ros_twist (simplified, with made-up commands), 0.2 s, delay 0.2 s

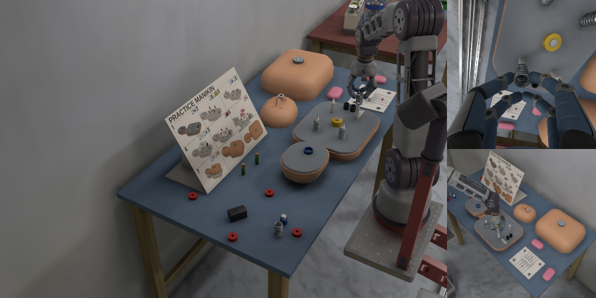R 612 -396 162, 4 -10 -99, 92 38 0, 21, tips 19 -18 147, 18 19 147, -18 7 142, -18 -6 142. Base. Camera 129 1196 1108, 47 -65 -60, -83 -55 -5

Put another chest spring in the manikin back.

twist: {linear: {x: 0.001, y: 0.001, z: -0.044}, angular: {x: 0.00, y: 0.00, z: 0.00}}
gripper: {position: 0.006}
thumb: {thumb_x: 0.000, thumb_y: 0.000, thumb_z: 0.000}
index: {index_x: 0.000, index_y: 0.000, index_z: 0.000}
middle: {middle_x: 0.000, middle_y: 0.000, middle_z: 0.000}
ring: {ring_x: 0.000, ring_y: 0.000, ring_z: 0.000}
cmd_vel: {linear: {x: 0.000, y: 0.000}, angular: {z: 0.00}}
